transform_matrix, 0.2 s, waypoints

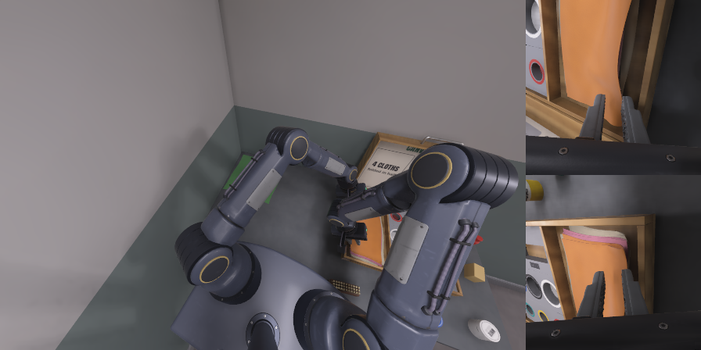R 365 -210 58, 6 -53 -85, -11 84 -53, 19. L 538 -187 57, 7 -52 -85, -12 84 -53, 18. Base. Head 26 54. Camera 39 31 774, 52 25 -81, 44 -90 0
right matrix: -0.991 -0.115 0.062 0.365 -0.130 0.838 -0.530 -0.210 0.009 -0.534 -0.846 0.058; gripper: 0.019
left matrix: -0.991 -0.115 0.072 0.538 -0.136 0.842 -0.522 -0.187 0.000 -0.527 -0.850 0.057; gripper: 0.018
base: 0.000 0.000 0.000
head: 0.452 0.950

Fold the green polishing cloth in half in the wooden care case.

right matrix: -0.991 -0.111 0.070 0.366 -0.131 0.840 -0.527 -0.188 0.000 -0.531 -0.847 0.088
left matrix: -0.992 -0.111 0.062 0.538 -0.127 0.840 -0.527 -0.165 0.007 -0.531 -0.848 0.087
base: 0.001 0.001 0.000
